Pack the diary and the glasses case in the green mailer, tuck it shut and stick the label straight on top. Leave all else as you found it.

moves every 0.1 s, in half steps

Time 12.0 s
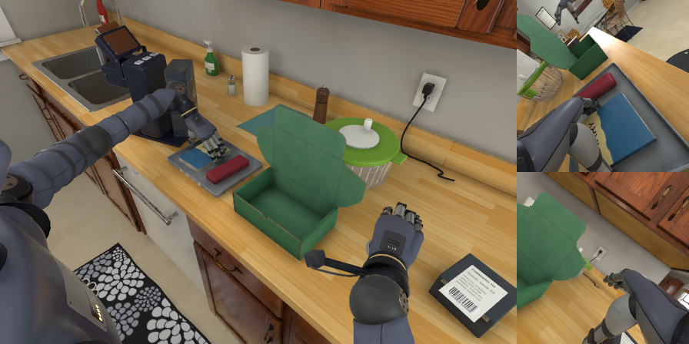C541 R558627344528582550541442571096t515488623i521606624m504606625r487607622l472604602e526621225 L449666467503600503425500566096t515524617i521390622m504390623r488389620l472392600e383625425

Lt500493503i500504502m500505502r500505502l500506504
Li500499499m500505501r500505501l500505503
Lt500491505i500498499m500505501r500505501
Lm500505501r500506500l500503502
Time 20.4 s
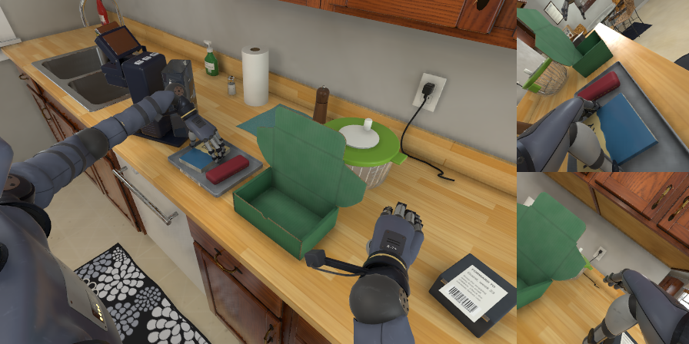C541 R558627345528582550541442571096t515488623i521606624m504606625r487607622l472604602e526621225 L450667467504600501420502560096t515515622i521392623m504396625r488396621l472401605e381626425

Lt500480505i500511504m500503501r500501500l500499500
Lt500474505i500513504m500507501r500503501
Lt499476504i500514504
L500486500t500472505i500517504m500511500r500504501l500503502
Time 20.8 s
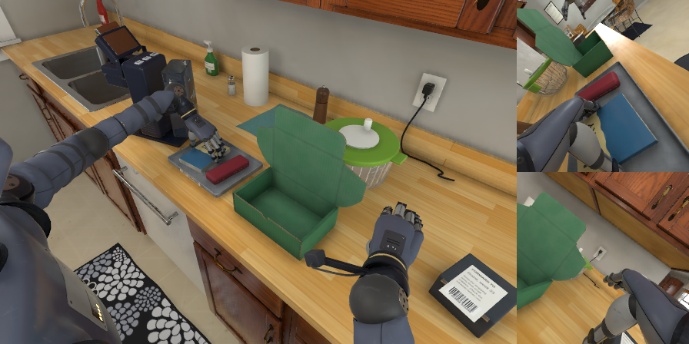C541 R558627345528582550541442571096t515488623i521606624m504606625r487607622l472604602e526621225 L450667467504600501420502560096t515513623i521393624m504396625r488396621l472400605e381626425

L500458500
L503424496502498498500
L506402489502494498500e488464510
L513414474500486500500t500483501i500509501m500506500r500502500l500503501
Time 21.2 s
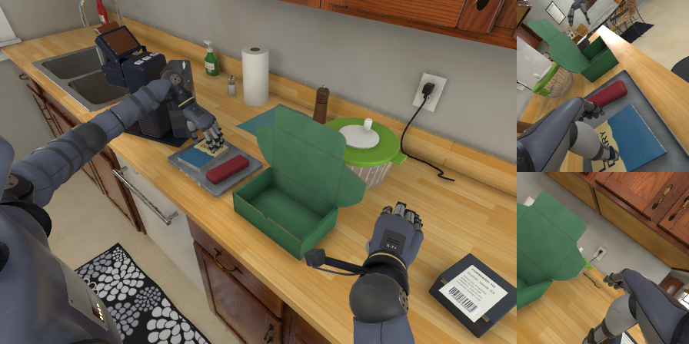C541 R558627345528582550541443571096t515488623i521606624m504606625r487607622l472604602e526621226 L451653466504600502419502559066t515488628i521409628m504406625r488399622l472403606e379621426

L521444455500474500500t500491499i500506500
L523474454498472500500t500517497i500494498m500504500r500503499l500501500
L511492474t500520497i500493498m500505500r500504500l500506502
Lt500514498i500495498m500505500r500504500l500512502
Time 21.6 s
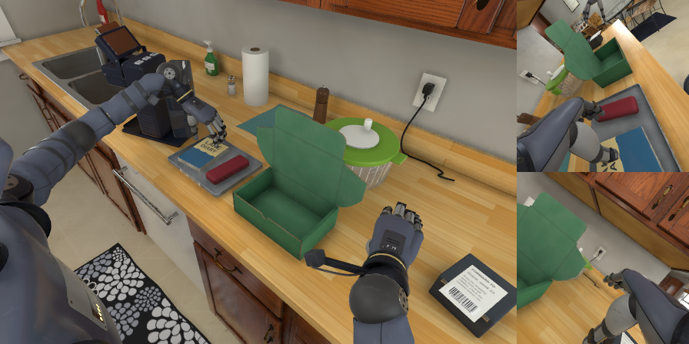C541 R558627345528582550541442571096t515488623i521606624m504606625r487607622l472604602e526621226 L454646458503600502411502545071t515495626i521407626m504411625r488403622l472406607e373621426

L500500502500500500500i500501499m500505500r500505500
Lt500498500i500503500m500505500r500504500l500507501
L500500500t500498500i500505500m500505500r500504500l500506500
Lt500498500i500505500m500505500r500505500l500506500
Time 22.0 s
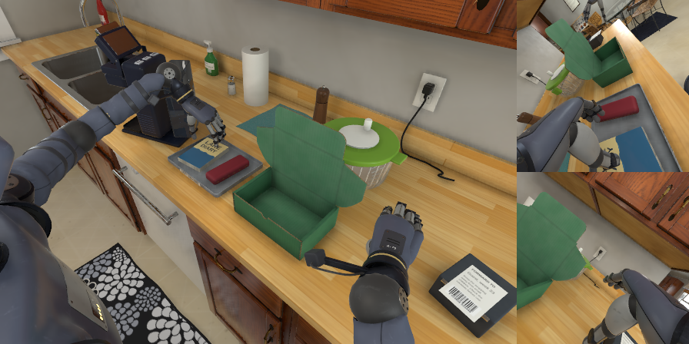C541 R558627345528582550541442571096t515488623i521606624m504606625r487607622l472604602e526621226 L454646458503600502411502545069t515498625i521410626m504417625r488408622l472419609e373621426

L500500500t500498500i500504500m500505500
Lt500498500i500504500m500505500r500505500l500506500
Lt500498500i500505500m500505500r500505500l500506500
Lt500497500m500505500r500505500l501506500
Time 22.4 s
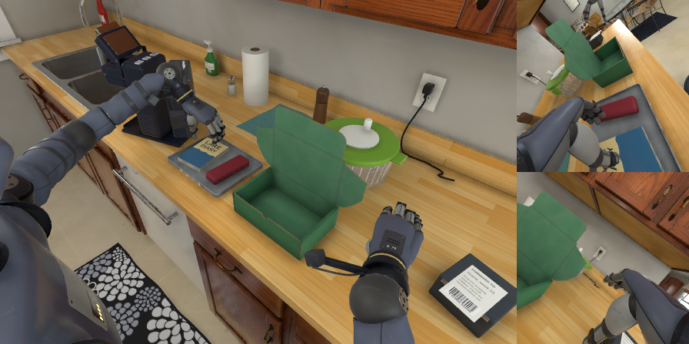C541 R558627345528582550541442571096t515488623i521606624m504606625r487607622l472604602e526621225 L454646458503600502411502545060t515495625i521416626m504424625r488414622l472427609e373621426

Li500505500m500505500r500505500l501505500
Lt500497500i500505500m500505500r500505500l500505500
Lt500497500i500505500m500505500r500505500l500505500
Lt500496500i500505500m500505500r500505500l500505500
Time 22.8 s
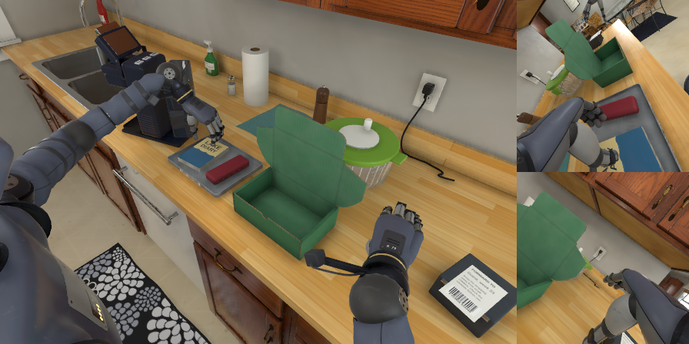C541 R558627345528582550541442571096t515488623i521606624m504606625r487607622l472604602e526621225 L454646458503600502411502545051t515492625i521422626m504430625r488420622l472433609e373621426

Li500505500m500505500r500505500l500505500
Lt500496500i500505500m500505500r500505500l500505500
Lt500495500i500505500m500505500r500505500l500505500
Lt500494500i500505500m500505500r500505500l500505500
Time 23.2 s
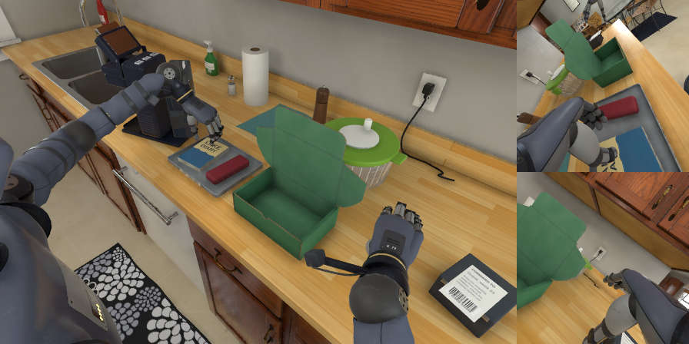C541 R558627345528582550541442571096t515488623i521606624m504606625r487607622l472604602e526621225 L454646458503600502411502545040t515487625i521428626m504436626r488427622l472440609e373621426

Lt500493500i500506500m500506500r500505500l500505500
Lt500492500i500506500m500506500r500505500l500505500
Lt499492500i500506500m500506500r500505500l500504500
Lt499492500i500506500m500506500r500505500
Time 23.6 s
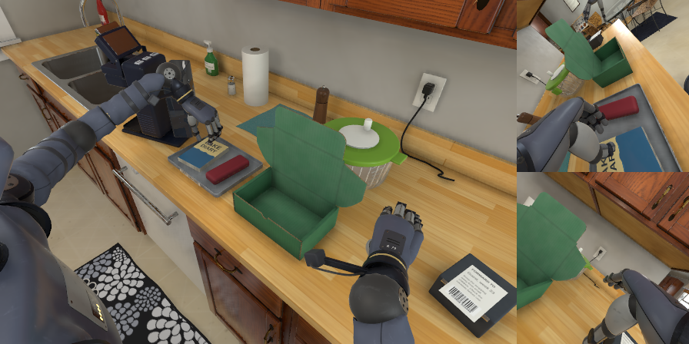C541 R558627345528582550541442571096t515488623i521606624m504606625r487607622l472604602e526621226 L454646458503600502411502545024t515478625i521436626m504443626r488433622l472446609e373621426

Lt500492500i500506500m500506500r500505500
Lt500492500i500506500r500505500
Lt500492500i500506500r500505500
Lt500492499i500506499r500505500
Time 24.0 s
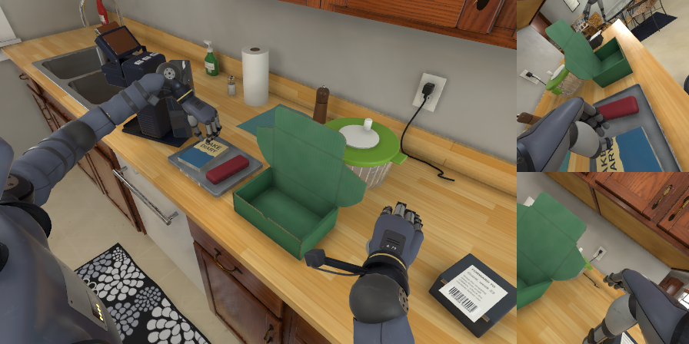C541 R558627345528582550541442571096t515488623i521606624m504606625r487607622l472604602e526621226 L454646458503600502411502545007t515469625i521443626m504449626r488439622l472447609e373621426

L498500502t500499500i500497500m500490500r500499500l500492500
L491512513500508500500t500510500i500486500m500485500r500490500l501486500
L484526527500514500500t500519500i500478500m500476500r500482500l500475500
L480534537500518500500t500525500i500474500m500477500r500478500l501476501
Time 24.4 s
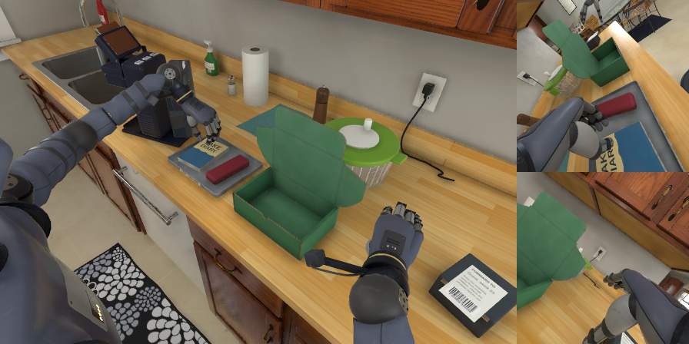C541 R558627345528582550541442571096t515488623i521606624m504606625r487607622l472604602e526621225 L452648461503600502413502550027t515475625i521432626m504434626r488431622l472432610e375621426

L478538538500518500500t500526499i500473500m500476500r500475500l499476499
L484540527500516500500t500524500i500473500m500474500r500477501l500479495
L488542518500510500500t500526495i500475495m500475498r500477498l500476489
L494542509500506500500m500479496r500482496
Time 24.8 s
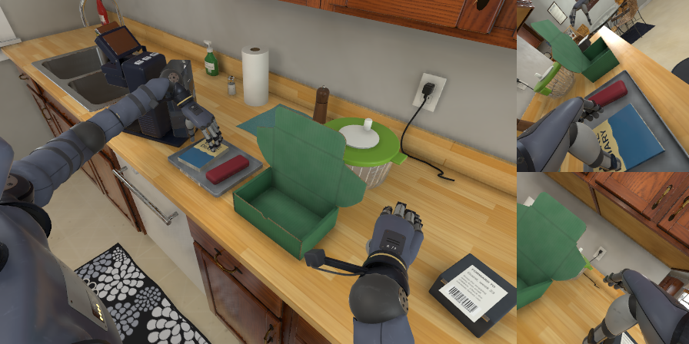C541 R558627345528582550541442571096t515488623i521606624m504606625r487607622l472604602e526621225 L449657467504600501419502559093t515507624i521397625m504401626r488401622l472401605e380622426

L497540505i500492497r500487496
L500534502
L500528500m500498500
L502520498
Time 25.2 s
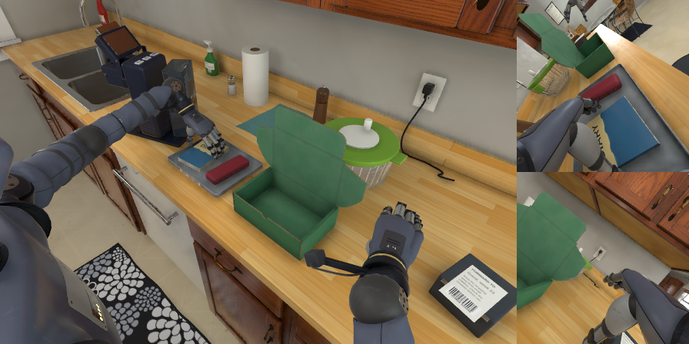C541 R558627345528582550541442571096t515488623i521606624m504606625r487607622l472604602e526621225 L449664468504600501420502560096t515517620i521389621m504389622r488388619l472391599e380625425

L507514495
L510510492
L512508492
L504508499
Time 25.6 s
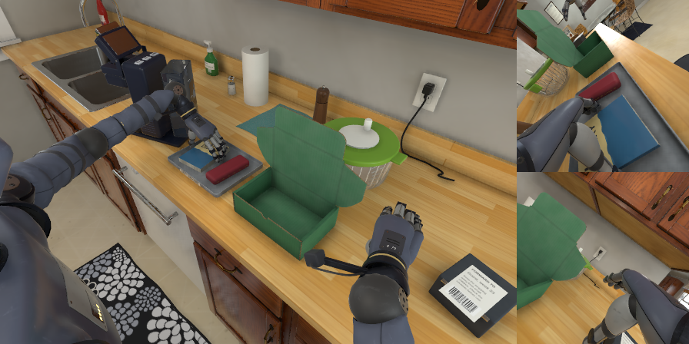C541 R558627345528582550541442571096t515488623i521606624m504606625r487607622l472604602e526621226 L450666466504600501420502560096t515517620i521389621m504388623r488388619l472391599e380626425

L495508503
L493506505
hold
hold
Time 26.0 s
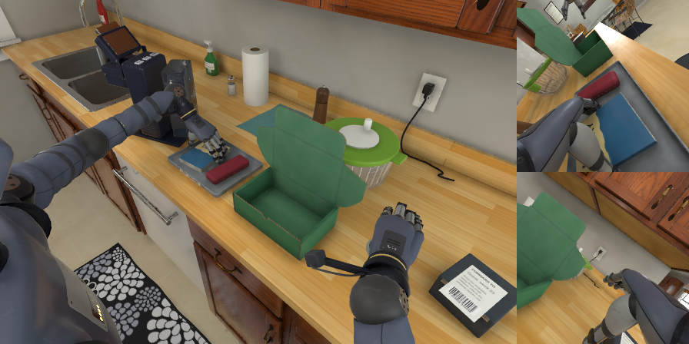C541 R558627345528582550541442571096t515488623i521606624m504606625r487607622l472604602e526621225 L450667467504600501420502560096t515517620i521389621m504388623r488388619l472391599e380626425

hold
Lt500497502i500505502m500505502r500504502l500507504
Lt500496503i500506503r500505503
Lm500505502l500506504
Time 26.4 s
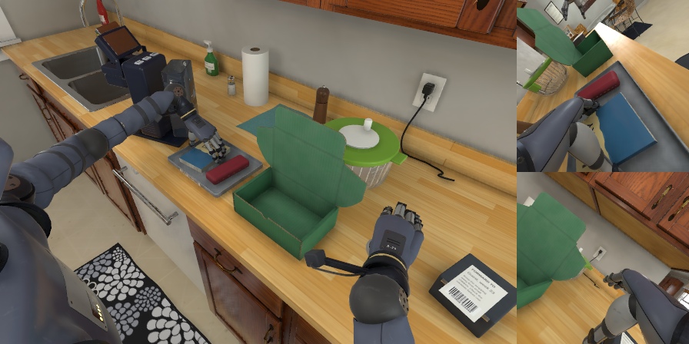C541 R558627345528582550541442571096t515488623i521606624m504606625r487607622l472604602e526621225 L450667467504600501420502560096t515515622i521392623m504392624r488391620l472398604e380626425

Lt500495502i500499500m500504501r500504501l500505503
Lt500499500m500504500r500505500l500505502
Lm500506500r500506500l500503502
Lt500486504i500509503m500504501r500502501l500497499
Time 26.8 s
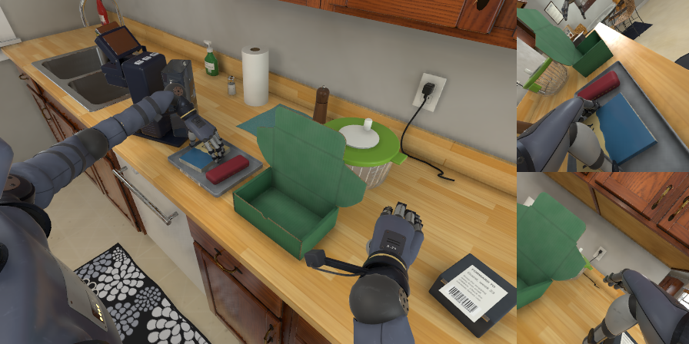C541 R558627345528582550541442571096t515488623i521606624m504606625r487607622l472604602e526621225 L450667467504600501420502560096t515515622i521391623m504396625r488396621l473404607e380626425

Lt500471505i500515504m500506501r500504501
Lt501459505i499519505m500509502r500505501
Lm500510501r500505501
Lt501463504r500506501
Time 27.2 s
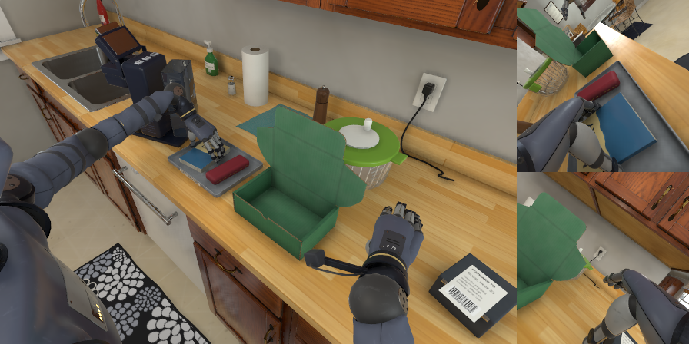C541 R558627345528582550541442571096t515488623i521606624m504606625r487607622l472604602e526621226 L450667467504600502420502560096t515512623i521393624m504396626r487396621l473401605e380626425

Li500520505
Lt500462504
hold
L500500500
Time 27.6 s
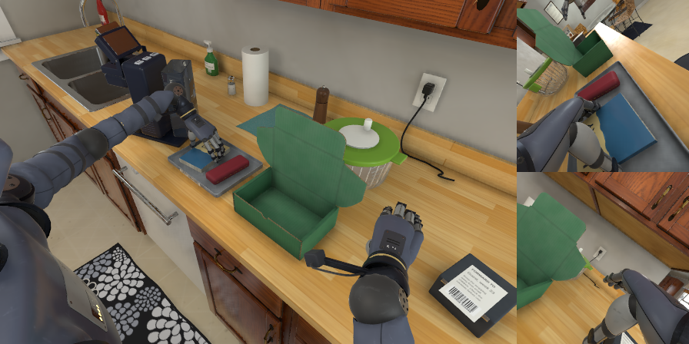C541 R558627345528582550541442571096t515488623i521606624m504606625r487607622l472604602e526621226 L450667467504600501420502560096t515513623i521393624m503396625r487396621l473401605e380626425

L500498500
L502496500
L502494500
L500492500
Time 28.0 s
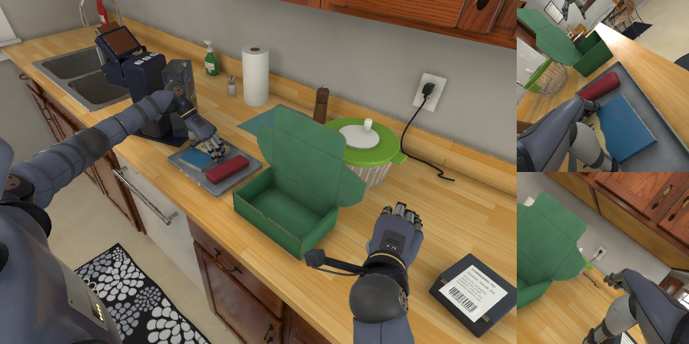C541 R558627345528582550541443571096t515488623i521606624m504606625r487607622l472604602e526621226 L450667467504600501420502560096t515513623i521393624m503396625r487396621l473401605e381626425

L500492500
L500488500
L500482500
L500472500
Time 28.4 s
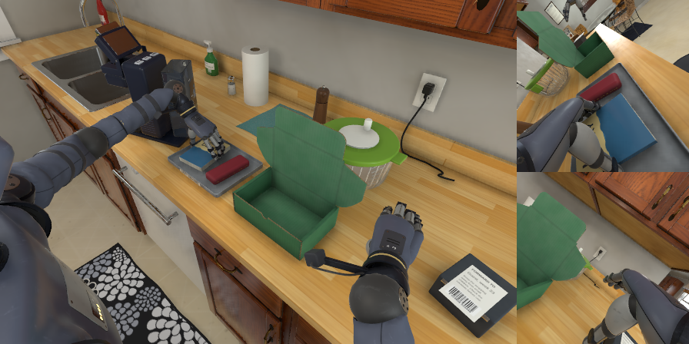C541 R558627345528582550541443571096t515488623i521606624m504606625r487607622l472604602e526621225 L450665467504600501420502560096t515513623i521394624m503396625r487396621l473401605e380625425

L500468500
L500476500
hold
hold
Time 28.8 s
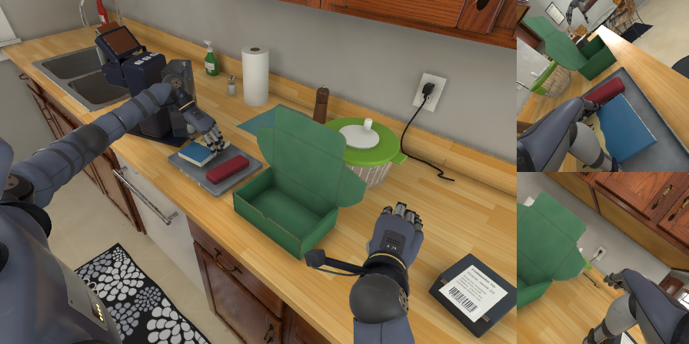C541 R558627345528582550541442571096t515488623i521606624m504606625r487607622l472604602e526621225 L450660467504600501420502560096t515513623i521394624m503396625r487396621l473401605e381624426

hold
L500468500
L501436496500498500500
L511426478500486500500e476476506
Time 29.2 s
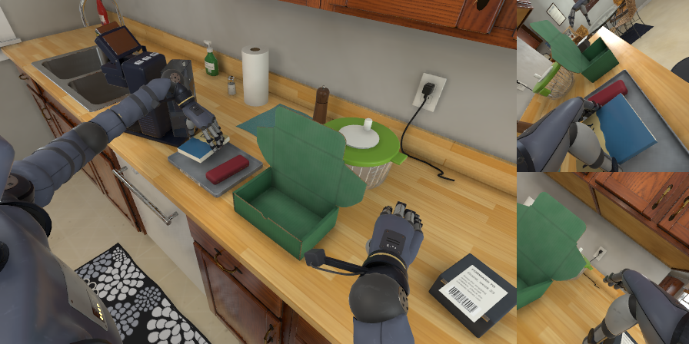C541 R558627345528582550541443571096t515488623i521606624m504606625r487607622l472604602e526621226 L450656467504600501420502560096t515513623i521394624m503396625r487396621l473401605e381621426

L521440457500474500500t499463504i499519504m501510501r501507501
L526462442500466500500
L529480436500464500500
L531490435500462500500
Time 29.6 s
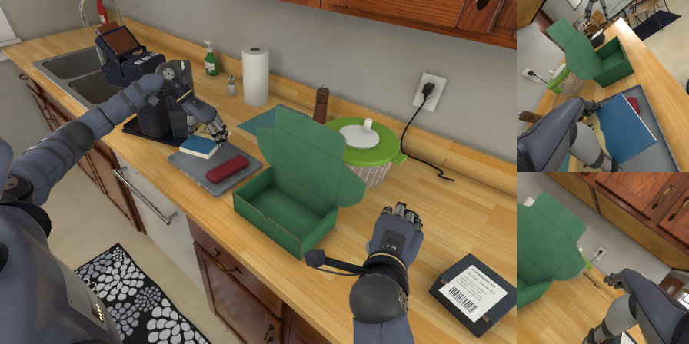C541 R558627345528582550541443571096t515488623i521606624m504606625r487607622l472604602e526621226 L455645456503600503408502540096t515513623i521394624m504396625r488396621l473401605e371621426

L532490433498462500500
L532490433498462500500
L531488435500460500500
L533488435500460498500
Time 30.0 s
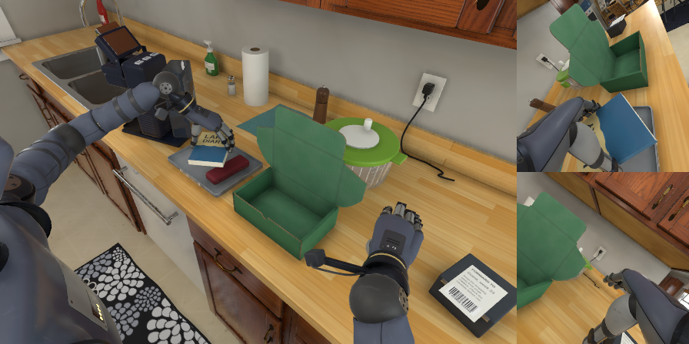C541 R558627345528582550541443571096t515488623i521606624m504606625r487607622l472604602e526621226 L462643442502600504401501513096t515513623i521394624m504396625r488396621l473401605e366622425

L533490435498462498500
L536492434498462500500
L544490433498462500500
L554492431500462500500
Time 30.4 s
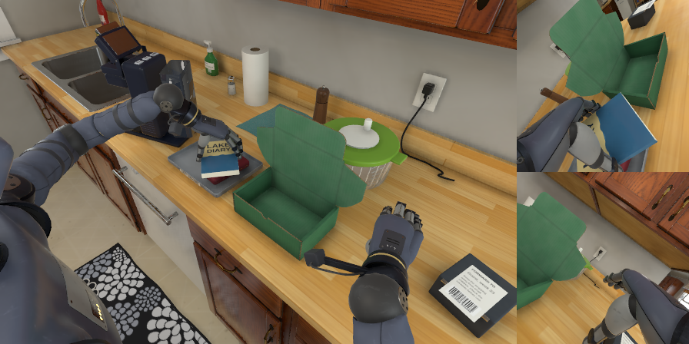C541 R558627345528582550541443571096t515488623i521606624m504606625r487607622l472604602e526621226 L468642430502600504401502488096t515513623i521394624m504396625r488396621l473401605e371623425

L565494429500462500500
L575498429500462500500
L585500431500462500500e616500490
L589500432500464500500e624498480
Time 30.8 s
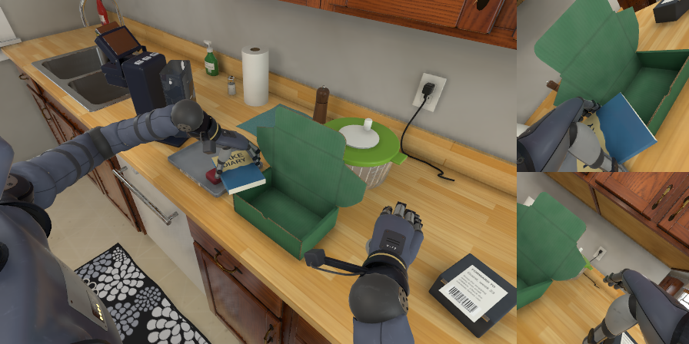C541 R558627345529582550541443571096t515488623i521606624m504606625r487607622l472604602e526621226 L485641413500600504409502458096t515513623i521394624m504396625r488396621l473401605e392625424

L589498434500466500500e627498468
L589500432498466500500e625496457
L586500435500466500500e618490450
L572500445500472500500e595490452
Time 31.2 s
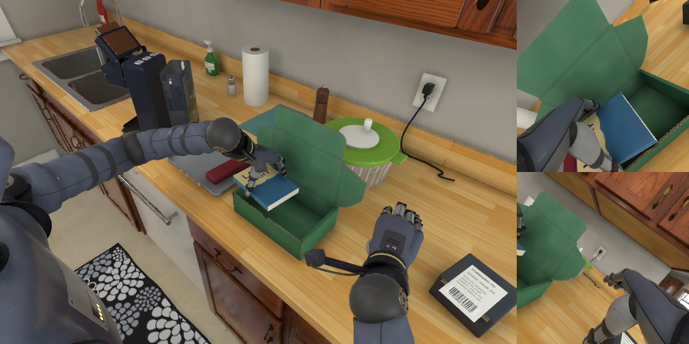C541 R558627345529582550541443571096t515488623i521606624m504606625r487607622l472604602e526621226 L504641399499600504423501436096t515513623i521394624m504396625r488396621l473401605e418624416

L553500459500480498500e569492459
L529500479500488498500e535494478
Le512498492
L498498502
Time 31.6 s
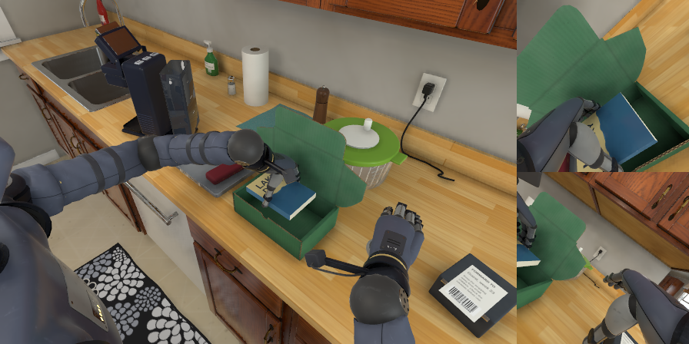C541 R559627345528582550541443571096t515488623i521606624m504606625r487607622l472604602e526621226 L512642394499600504430502429096t515513623i521394624m504396625r488396621l473401605e428622410

hold
hold
hold
L507524505
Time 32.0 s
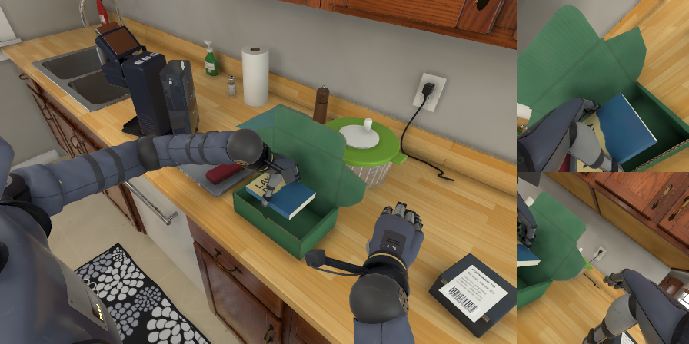C541 R559627345528582550541442571096t515488623i521606624m504606625r487607622l472604602e526621225 L512642394499600504430502429096t515513623i521394624m504396625r488396621l473401605e427622410

L512550511i500517504r500508502
L508566510
L503568505
L500570500
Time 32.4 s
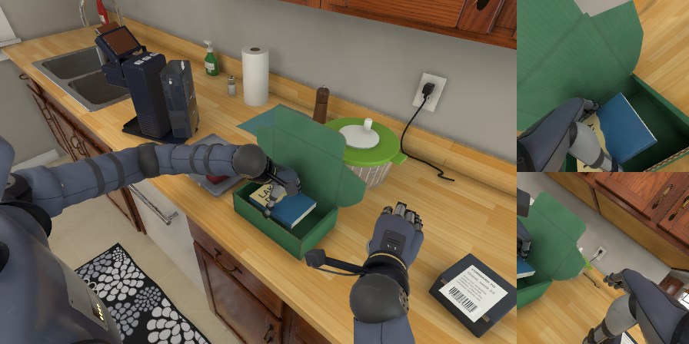C541 R559627345528582550541443571096t515488623i521606624m504606625r487607622l472604602e526621225 L513652395499600504430502429096t515513623i521394624m504396625r488396622l473401605e426629409

L500568500
L498556500e490520498
L498542500
L500520500
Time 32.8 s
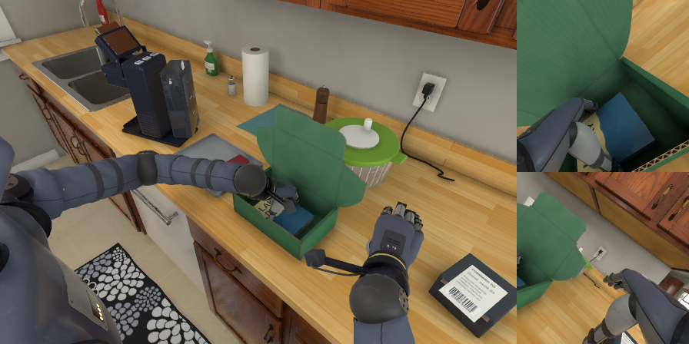C541 R559627345528582550541443571096t515488623i521606624m504606625r487607622l472604602e526621225 L513667396499600504430502429096t515513623i521394624m504396625r488396622l473401605e423634409

hold
hold
hold
L500502500t499473505i499513504m500508501r501506501
L500502500502500500500t500491502i500504501m500503500r500502500l500499500
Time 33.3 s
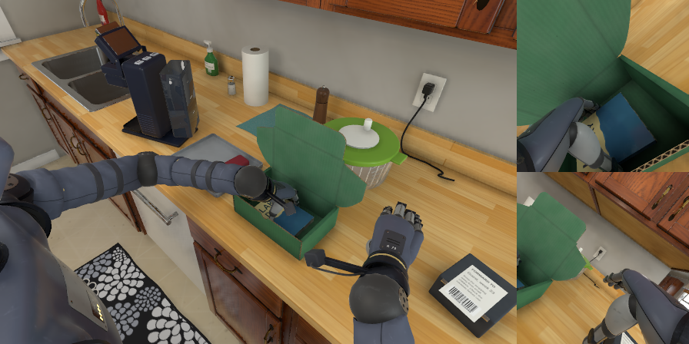C541 R558627345528582550541442571096t515488623i521606624m504606625r487607622l472604602e526621226 L513667395499600503430502429096t514513623i521394624m504396625r488396622l473401605e423634408

Lt500501500i500500499m500499500r500499500
Lt500501500i500499499m500498500r500498500l500498499
L498502500t500501500i500495498m500496499r500496500l500497499
Lt500501500i500494497r500496499
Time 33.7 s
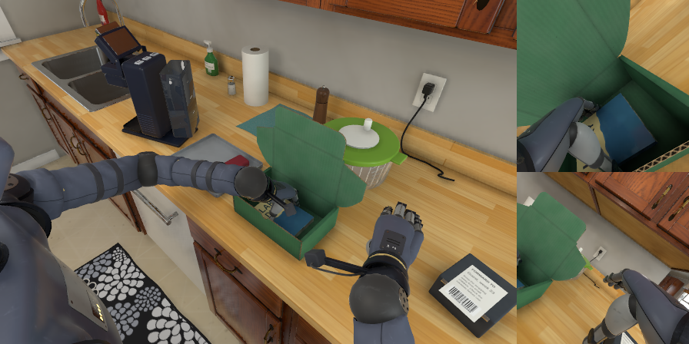C541 R558627345528582550541442571096t515488623i521606624m504606625r487607622l472604602e526621226 L514667396499600504430502429096t514517621i521392623m504394625r488393621l472399604e423634408

Li501494497r500498499
Li500498498
L500496500i500497498
L500468500i500497497
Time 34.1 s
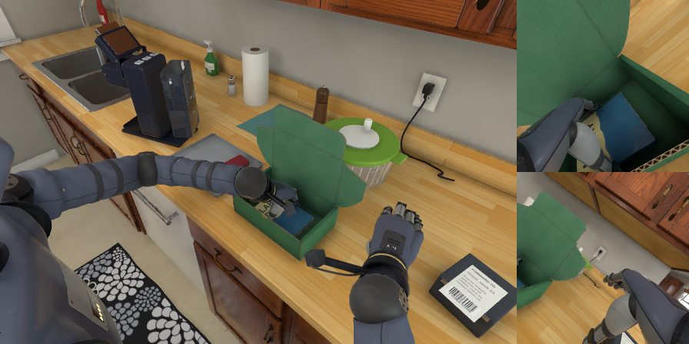C541 R558627345528582550541443571096t515488623i521606624m504606625r487607622l472604602e526621225 L513667396499600504430502429096t514516621i521390622m504392624r488392620l473400605e423634408

L500436500i500496497
L500408498i500502500r500499500l500497499
L496398499500502500500t501500500i500504502l499493496
L482406511500508500500i500505503l500495497e496454520
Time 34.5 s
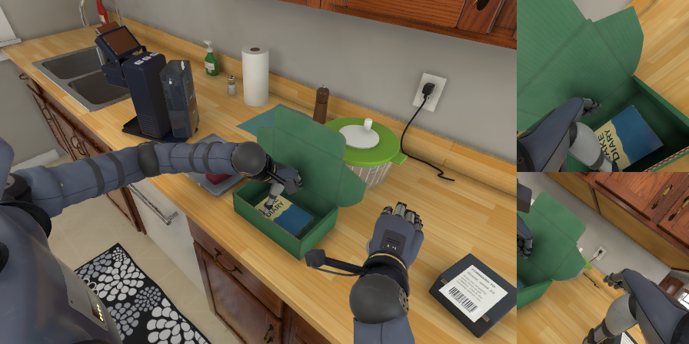C541 R559627345528582550541442571096t515488623i521606624m504606625r487607622l472604602e526621226 L513648396499600504429503430096t515517621i521391622m504392624r488391620l472395602e426627410

L464426526500516500500t501500500l500496498e467464534
L443458542500528500500t500499501i500501501l500499499e434482546
L427486551498536500500
L420500554498538500500
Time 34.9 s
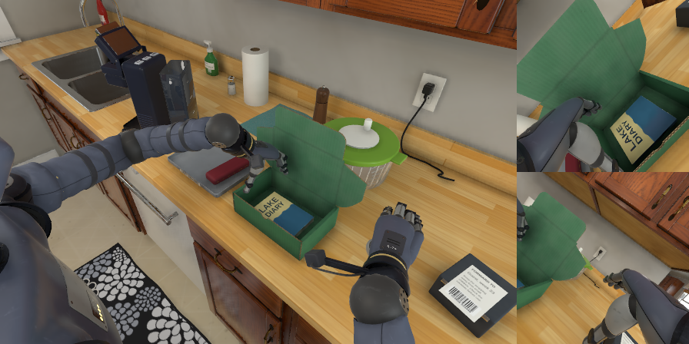C541 R558627345528582550541442571096t515488623i521606624m504606625r487607622l472604602e526621225 L500640404500600504416502446096t515516622i521392623m504392624r488391620l473396602e414623418

L420502554500538500500t500499500
L420502552500538502500t500499500
L420502552500538502500
L425500550500538500500
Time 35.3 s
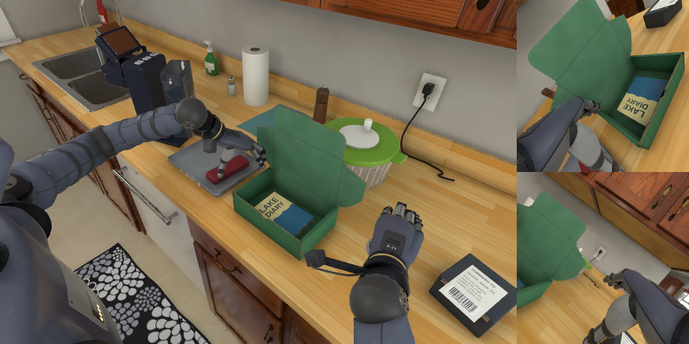C541 R558627345528582550541442571096t515488623i521606624m504606625r487607622l472604602e526621225 L485641414501600504405502469096t515515622i521392623m504392624r488391620l473397603e390624425

L433502552500538500500
L445506550500538500500
L458508547500538500500
L471508543500538502500
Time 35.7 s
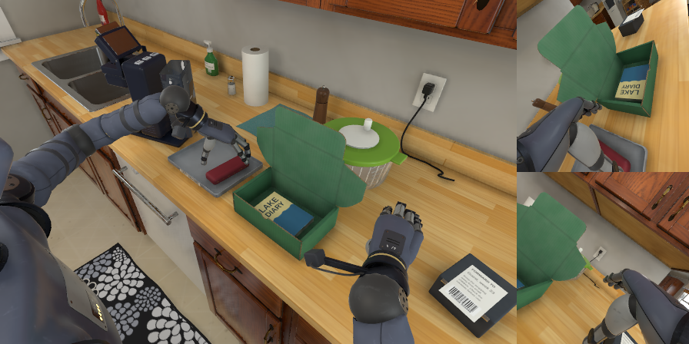C541 R558627345528582550541442571096t515488623i521606624m504606625r487607622l472604602e526621225 L473642426502600504400502500096t515514622i521392623m504392624r488391620l473396603e374623426

L483510544500538502500
L491512543500538500500
L498514540500538500500
L500512539500538500500
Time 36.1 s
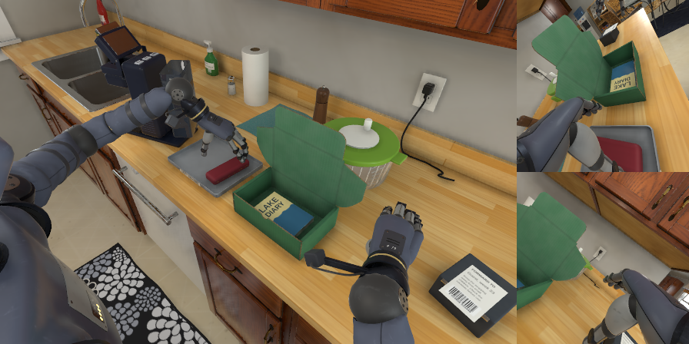C541 R558627345528582550541442571096t515488623i521606624m504606625r487607622l472604602e526621226 L471644435503600502404502528096t515514622i521392623m504392624r488391620l473396603e375624425

L500512539500538500500
L500512541502538500500
L500512539502536500500
L500510533500532500500
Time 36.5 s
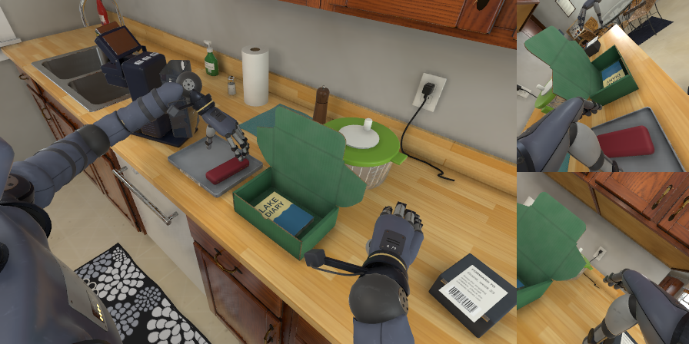C541 R558627345529582550541442571096t515488623i521606624m504606625r487607622l472604602e526621226 L471647443503600502415502552096t515514622i521392623m504392624r488391620l473396602e382624426

L499508524500524500500
L500502512502514500500
L500500502502504500500
hold
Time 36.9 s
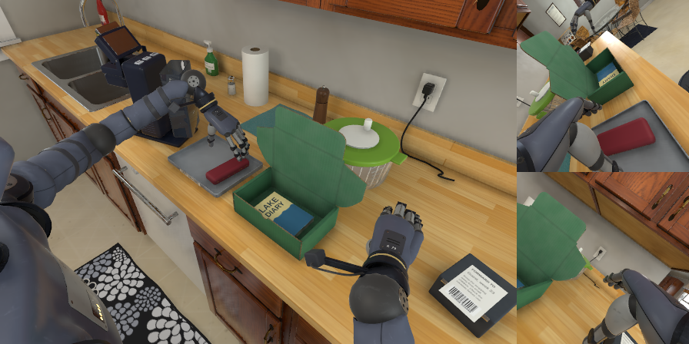C541 R558627345528582550541442571096t515488623i521606624m504606625r487607622l472604602e526621226 L471647445504600502420502560096t515514622i521392623m504392624r488391620l473396602e387623426

hold
L500512502500512500500t500496502i500506502m500505501r500505501l499504503
L500526502500524500500t500488503i500513502m500512501r500513501l500511505
L500540500500528500500
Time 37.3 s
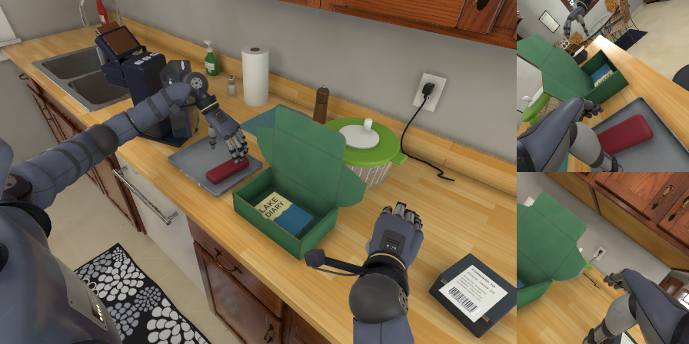C541 R558627345528582550541442571096t515488623i521606624m504606625r487607622l472604602e526621226 L471651446504600501427502568091t515507624i521402626m504400625r488400621l473404606e389623425

L500550500500524500500t500488501i500511500m500512500r500513500l500502501
L500554500500516500500t500495500i500504500m500505500r500505500l500502501
L500550500t500497500i500503500m500505500r500505500e503512496
L498544500t499500500i501500500m500501500r500502500
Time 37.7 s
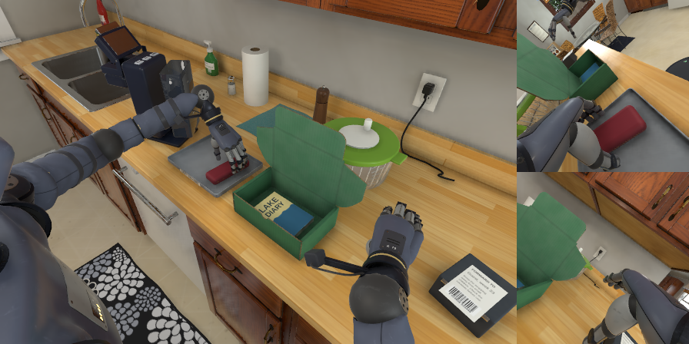C541 R558627345528582550541442571096t515488623i521606624m504606625r487607622l472604602e526621226 L471662445504600501434502575076t515499625i521409626m504408625r488408621l473407608e391626424

L498538500t500491501i500505500m500503500
L500524500t500498500i500501500m500501500
L500508500t500492500i500504500m500503500
L500500500t501481499i500510500m500506500
